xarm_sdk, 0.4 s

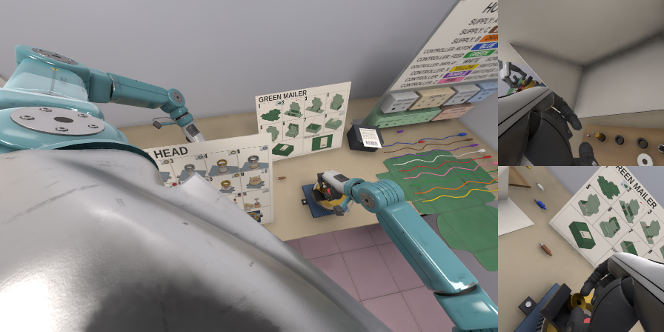R 451 -15 101, 0 -1 -100, 60 80 0, 9, tips 16 30 106, 18 65 107, 6 43 70. L 282 460 106, 0 0 -100, 4 100 0, 11, tips 17 -28 107, 18 -66 107, 6 -44 74. Base. Head 39 58. Camera 86 43 674, 41 33 -85, 63 -78 0
right.set_servo_cartesian([450.5, -15.5, 100.5, -179.8, 0.3, 142.9])
right.set_gripper_position(80)
right.move_thumb(16.2, 30.0, 106.4)
right.move_index(17.8, 64.7, 107.1)
right.move_middle(6.2, 43.5, 70.0)
left.set_servo_cartesian([281.6, 460.2, 106.1, -179.8, 0.0, 177.6])
left.set_gripper_position(101)
left.move_thumb(17.0, -28.3, 106.6)
left.move_index(17.6, -65.8, 107.5)
left.move_middle(6.4, -43.7, 74.4)
base.move(0.0, 0.0, 0.0)
head.move(39.0, 58.3)

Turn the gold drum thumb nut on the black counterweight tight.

right.set_servo_cartesian([449.2, -16.2, 99.4, -179.9, 0.2, 124.7])
right.set_gripper_position(0)
right.move_thumb(19.1, 38.6, 102.8)
right.move_index(18.8, 58.0, 104.6)
right.move_middle(6.3, 43.5, 68.8)
left.set_servo_cartesian([281.7, 460.2, 106.0, -179.8, 0.0, 177.6])
left.set_gripper_position(103)
left.move_thumb(17.1, -28.2, 106.6)
left.move_index(17.5, -66.2, 107.6)
left.move_middle(5.5, -43.8, 74.1)
base.move(0.0, 0.1, 0.0)
